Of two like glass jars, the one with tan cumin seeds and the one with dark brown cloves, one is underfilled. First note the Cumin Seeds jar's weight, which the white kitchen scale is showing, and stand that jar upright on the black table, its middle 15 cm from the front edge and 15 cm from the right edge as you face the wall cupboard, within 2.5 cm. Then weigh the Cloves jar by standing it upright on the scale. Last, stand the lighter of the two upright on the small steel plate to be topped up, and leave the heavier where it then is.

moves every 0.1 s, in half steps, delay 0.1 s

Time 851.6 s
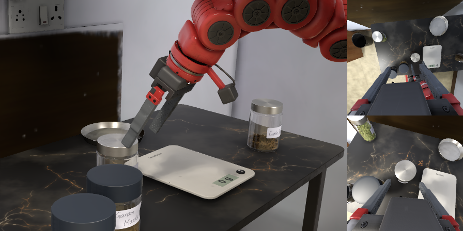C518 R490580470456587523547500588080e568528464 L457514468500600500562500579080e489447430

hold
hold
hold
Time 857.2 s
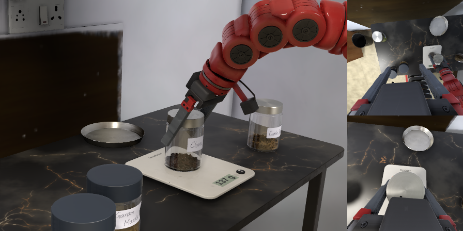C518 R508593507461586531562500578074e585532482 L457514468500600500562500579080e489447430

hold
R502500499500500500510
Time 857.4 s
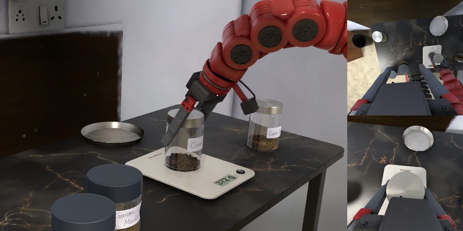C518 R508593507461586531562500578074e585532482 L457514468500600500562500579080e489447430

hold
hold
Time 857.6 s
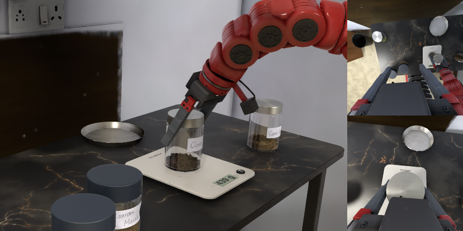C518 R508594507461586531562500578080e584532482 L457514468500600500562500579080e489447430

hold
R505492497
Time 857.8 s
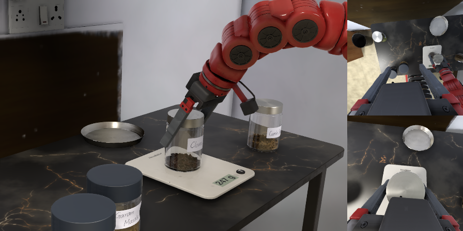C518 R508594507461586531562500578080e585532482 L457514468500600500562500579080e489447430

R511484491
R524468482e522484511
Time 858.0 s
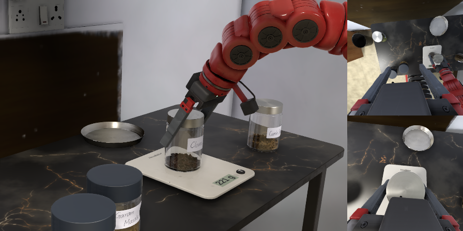C518 R508593507461586531562500579080e585532483 L457514468500600500562500579080e489447430

R541446470
R553430459
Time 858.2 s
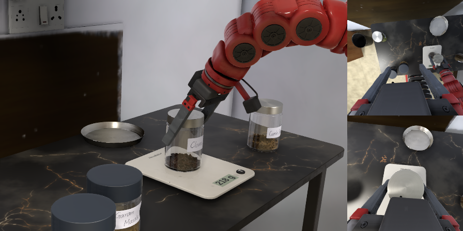C518 R510591505460586532562500578080e588530484 L457514468500600500562500579080e489447430

R563422453
R558430456
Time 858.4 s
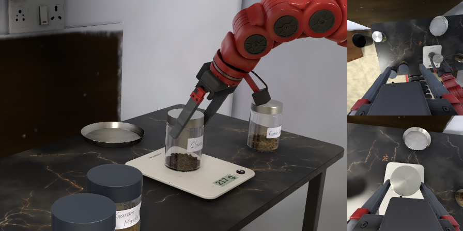C518 R513586503460586532562500578080e590529484 L457514468500600500562500579080e489447430

R543446467
R528466480
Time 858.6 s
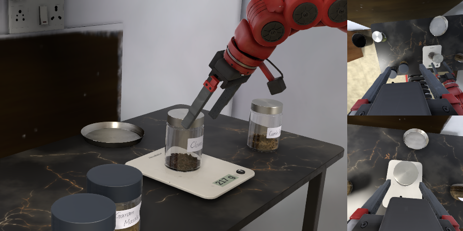C518 R518580498460586532562500579080e594527484 L457514468500600500562500579080e489447430

hold
hold
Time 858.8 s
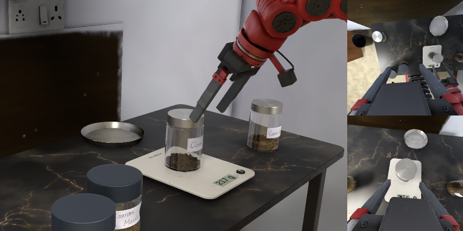C518 R521576496460586531562500579080e596526484 L457514468500600500562500579080e489447430

hold
R501496497
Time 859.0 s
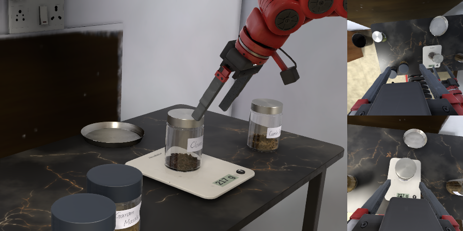C518 R521576496461586531562500578080e596526484 L457514468500600500562500579080e489447430

hold
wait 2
R494508506503500505500
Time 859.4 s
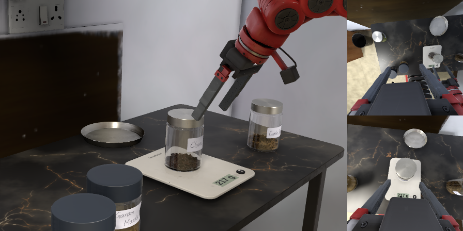C518 R521576496461586531562500578080e596526484 L457514468500600500562500579080e489447430

R483520514508500510500
R465538528515500519500
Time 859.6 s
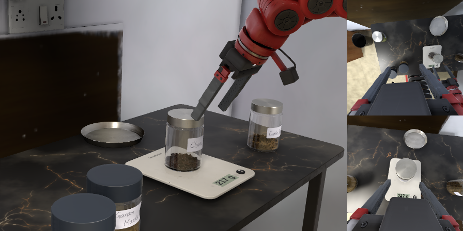C518 R521576496459586532562500579080e596526484 L457514468500600500562500579080e489447430

R452552538519500526500
R451554539521500529500
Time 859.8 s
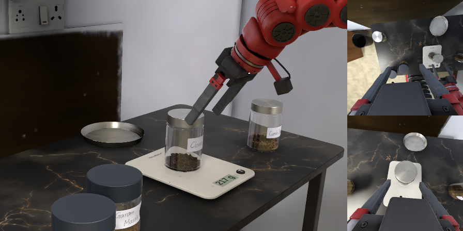C518 R517580499455582536562500578080e597528484 L457514468500600500562500579080e489447430

R459548534520500523500
R469536526514498517500
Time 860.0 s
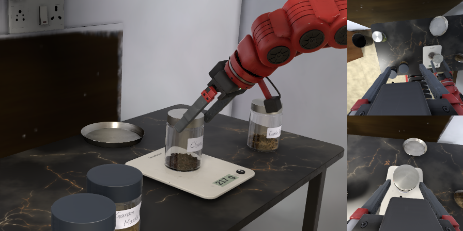C518 R513585502449576540562501578080e597531482 L457514468500600500562500579080e489447430

R478528519
R488518511
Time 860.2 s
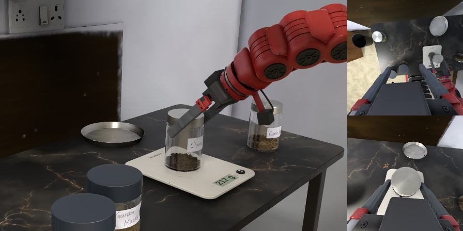C518 R509589505445572543562500579080e597535481 L457514468500600500562500579080e489447430

hold
R500500500501500502500
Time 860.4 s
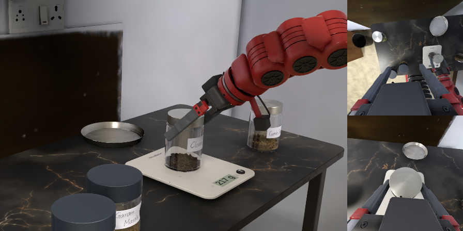C518 R509590506444571543562500579080e596536481 L457514468500600500562500579080e489447430

R502498499501500502476
hold
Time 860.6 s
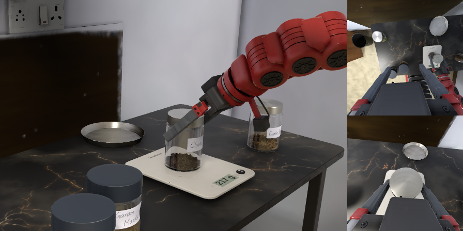C518 R509590506444571543562500579080e597536481 L457514468500600500562500579080e489447430

hold
hold
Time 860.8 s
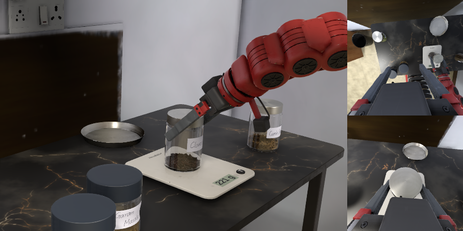C518 R509590505444571543562501579073e597536480 L457514468500600500562500579080e489447430

hold
hold
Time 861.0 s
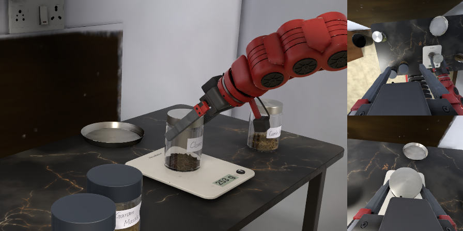C518 R509590505444571543562501579073e597536480 L457514468500600500562500579080e489447430

R502484499e495488507
R499470503
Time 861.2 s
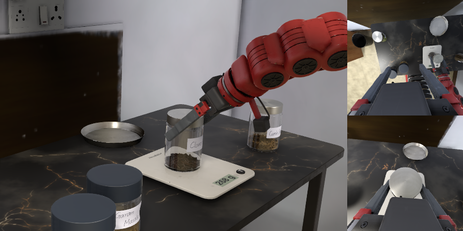C518 R509590505444571543562501579073e597536481 L457514468500600500562500579080e489447430

R486448517
R473436533
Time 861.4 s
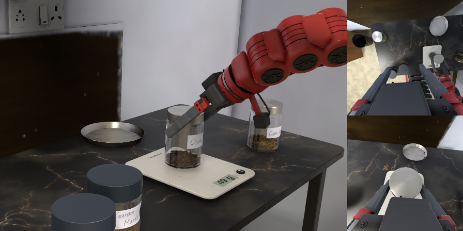C518 R508586506444571543562501579073e596534482 L457514468500600500562500579080e489447430

R450434558
R435442580503498501500
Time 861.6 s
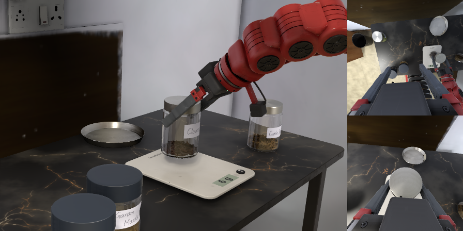C518 R505581510444571543562501579073e593530484 L457514468500600500562500579080e489447430

R423452591502496499500
R419454598501496502500
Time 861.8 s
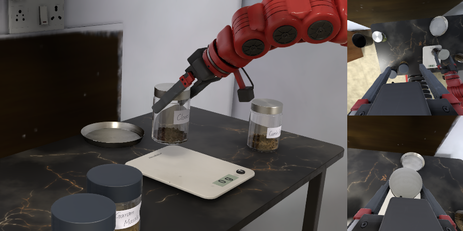C518 R498577518444571543561500580073e587527487 L457514468500600500562500579080e489447430

R420456599501496502500
R421456597501496502500
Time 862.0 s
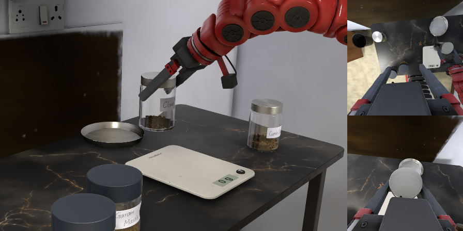C518 R491574527443571542560501580073e579524488 L457514468500600500562500579080e489447430

R422456594
R427460587500496500500
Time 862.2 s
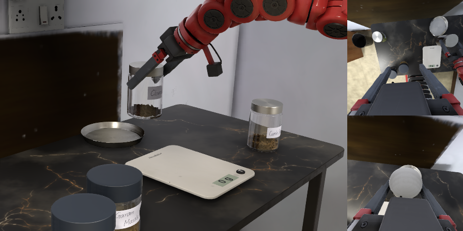C518 R484570535442571541559501581073e571521489 L457514468500600500562500579080e489447430

R430464580e382442506
R434468578e385432520
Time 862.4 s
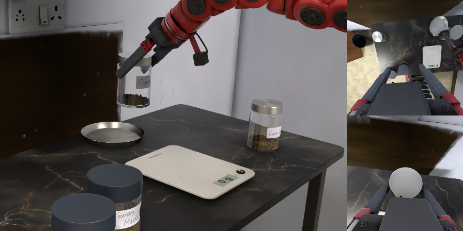C518 R479568541442571541558501581073e566519489 L457514468500600500562500579080e489447430

R442468564502498499500e402432530
R454468549
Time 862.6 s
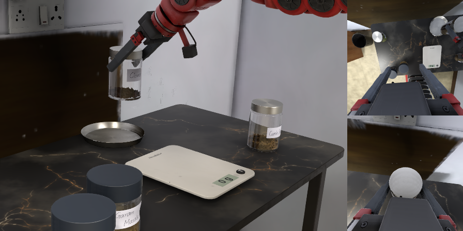C518 R472565550442571540558501581073e552511491 L457514468500600500562500579080e489447430

R473476526
hold
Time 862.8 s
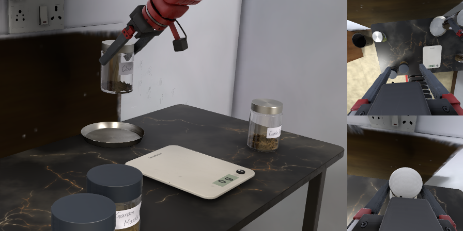C518 R470564552442571540558501582073e549508493 L457514468500600500562500579080e489447430

R500492500
hold
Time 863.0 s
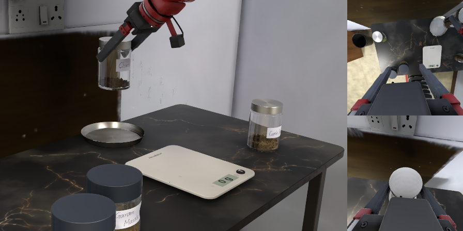C518 R469563553442571540557501582073e547505494 L457514468500600500562500579080e489447430

L503498498
hold
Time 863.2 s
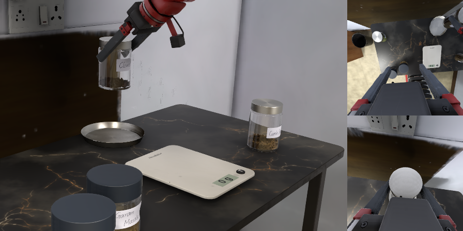C518 R469563553442571540557501582073e547505494 L457514468500600500562500579080e489447430

R502500499
R503508498e494506501 L503508498e498504505
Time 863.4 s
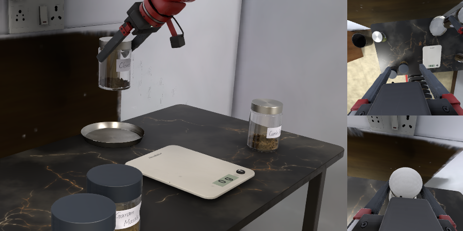C518 R469563553442571540557501582073e547505494 L457514468500600500562500579080e489447430

R503522498e495522503 L503524498e498520505
R503542498e494538501 L503544498e498540505
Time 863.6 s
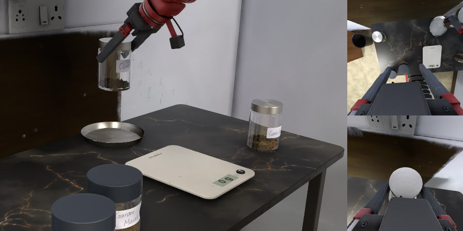C518 R469565553442571540557501582073e547507494 L457516468500600500562500579080e489448430

R502556499e492546502 L502556499e498554505
R502562499e492552502 L502562499e498560505
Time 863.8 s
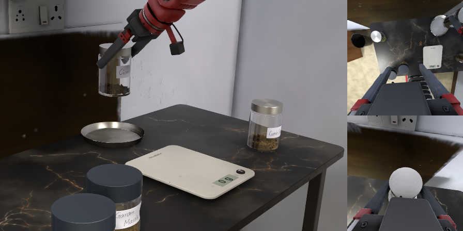C518 R469569553442571540557501582073e547511494 L457520468500600500562500579080e489453430

R503562498e495554503 L503564498e498562505
R503552498e495550503 L503554498e500554504
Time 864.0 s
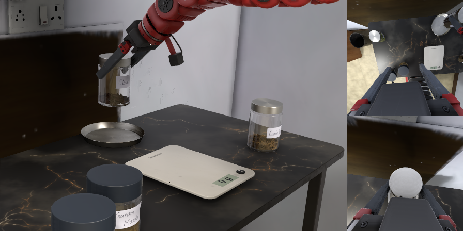C518 R469575553442571540557501582073e546516494 L457526468500600500562500579080e489458430

R503548498e495548503 L503550498e498552505
R502546499e495546503 L503548498e498550505
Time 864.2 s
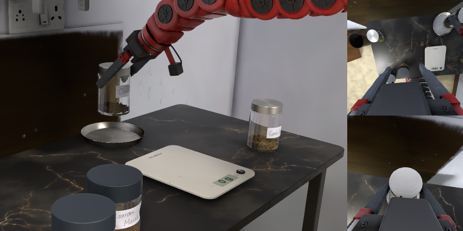C518 R469579553442571540557501582073e547518494 L457530468500600500562500579080e489461430

R503548501e495546503 L503548498e498552505
R503540501e497546502 L503542498e498548505
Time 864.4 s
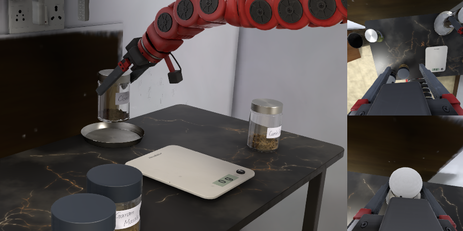C518 R469584553442571540557501582073e546525494 L457535468500600500562500579080e489467430

R504526500e497534502 L503528498
hold
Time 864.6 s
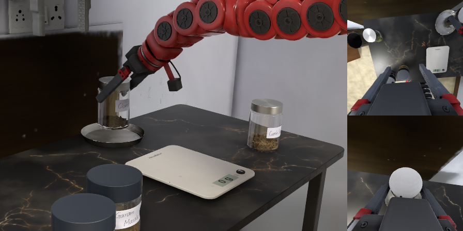C518 R469587553442571540557501582073e547529494 L457539468500600500562500579080e489471430

R503500498 L503500498
hold
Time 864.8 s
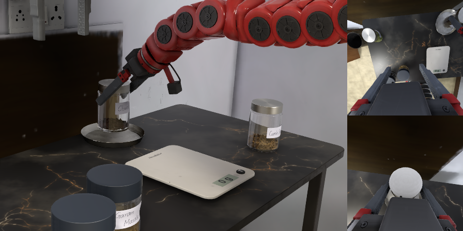C518 R469588553442571540557501582073e547530494 L457539468500600500562500579080e489472430

hold
R503498498
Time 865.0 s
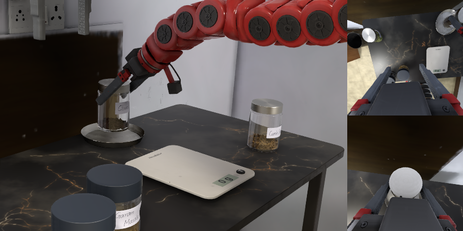C518 R469588553442571540557501582073e547530494 L457539468500600500562500579080e489472430

hold
R503498498
R503506498
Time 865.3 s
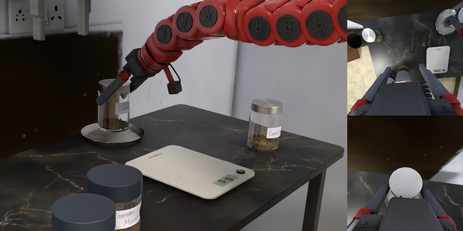C518 R469588553442571540557501582073e547530494 L457539468500600500562500579080e489472430

R503516498
R503524498
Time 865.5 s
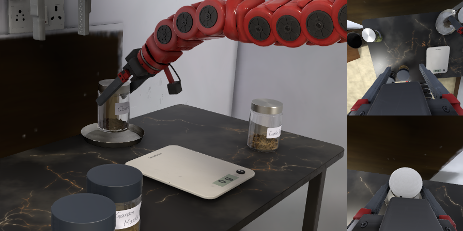C518 R469588553442571540557501582073e547530494 L457539468500600500562500579080e489472430

R502524499
R502518499
